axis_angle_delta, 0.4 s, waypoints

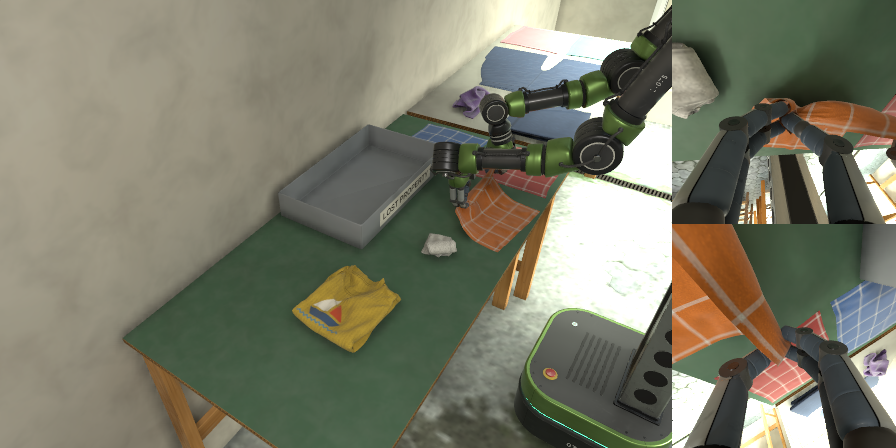R 515 6 94, 25 -34 -91, 88 -30 36, 0, tips 0 -4 146, 12 4 148, -12 4 147. L 515 214 94, -8 -21 -97, 10 -97 20, 0, tips 0 6 145, 12 -5 147, -12 -4 147. Base. Camera 50 1399 1004, 49 -61 -62, -80 -60 -4

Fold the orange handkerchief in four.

right position: 3.7 0.0 0.3; rotation: -0.19 0.29 -0.94 0.3; thumb: 0.0 1.6 -0.8; index: 0.0 -1.3 -0.6; middle: 0.0 -1.2 -0.5
left position: 3.6 0.0 0.3; rotation: 0.37 -0.83 0.42 1.1; thumb: 0.0 -1.4 -0.7; index: 0.0 1.2 -0.6; middle: 0.0 1.1 -0.5
base: 0.0 0.0 0.0
